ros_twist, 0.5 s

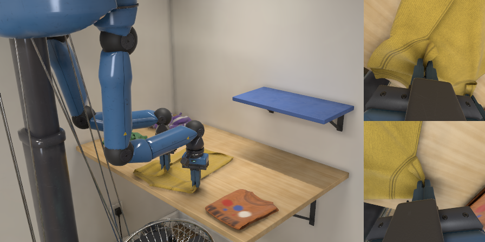R 362 -237 26, 0 0 -100, 53 -85 0, 5. L 364 -49 33, 0 -1 -100, 53 -85 0, 9. Base. Camera -616 -1298 815, 61 71 -34, 75 -66 -4

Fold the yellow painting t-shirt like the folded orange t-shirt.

right_twist: {linear: {x: 0.000, y: 0.000, z: 0.000}, angular: {x: 0.00, y: 0.00, z: 0.00}}
right_gripper: {position: 0.007}
left_twist: {linear: {x: 0.009, y: -0.017, z: -0.001}, angular: {x: 0.00, y: 0.00, z: -0.01}}
left_gripper: {position: 0.034}
cmd_vel: {linear: {x: 0.000, y: 0.000}, angular: {z: 0.000}}
